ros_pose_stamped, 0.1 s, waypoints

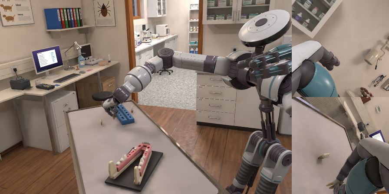R 803 -446 80, -23 -41 -88, 72 -68 13, 0, tips 21 45 152, 24 72 154, 9 55 80. L 548 583 599, 91 -35 -22, -39 -91 -17, 119, tips 21 14 152, 30 -130 154, 6 -130 154. Base. Camera 939 1097 740, -22 -92 -33, -97 25 -5
right_pose: {position: {x: 0.8028, y: -0.4456, z: 0.0797}, orientation: {x: 0.897, y: 0.370, z: -0.189, w: 0.152}}
right_gripper: {position: 0.0000}
right_thumb: {thumb_x: 0.0213, thumb_y: 0.0449, thumb_z: 0.1525}
right_index: {index_x: 0.0242, index_y: 0.0719, index_z: 0.1544}
right_middle: {middle_x: 0.0086, middle_y: 0.0550, middle_z: 0.0796}
left_pose: {position: {x: 0.5481, y: 0.5830, z: 0.5986}, orientation: {x: 0.752, y: -0.209, z: 0.623, w: 0.057}}
left_gripper: {position: 0.1190}
left_thumb: {thumb_x: 0.0214, thumb_y: 0.0135, thumb_z: 0.1519}
left_index: {index_x: 0.0299, index_y: -0.1296, index_z: 0.1536}
left_middle: {middle_x: 0.0058, middle_y: -0.1301, middle_z: 0.1545}
base: {forward: 0.0000, left: 0.0000, turn_left: 0.000}

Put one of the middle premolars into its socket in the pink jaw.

right_pose: {position: {x: 0.7982, y: -0.4221, z: 0.1091}, orientation: {x: 0.897, y: 0.370, z: -0.188, w: 0.152}}
right_thumb: {thumb_x: 0.0221, thumb_y: 0.0527, thumb_z: 0.1505}
right_index: {index_x: 0.0249, index_y: 0.0642, index_z: 0.1522}
right_middle: {middle_x: 0.0086, middle_y: 0.0546, middle_z: 0.0796}
left_pose: {position: {x: 0.5476, y: 0.5836, z: 0.5985}, orientation: {x: 0.754, y: -0.207, z: 0.621, w: 0.057}}
base: {forward: 0.0003, left: -0.0005, turn_left: 0.000}
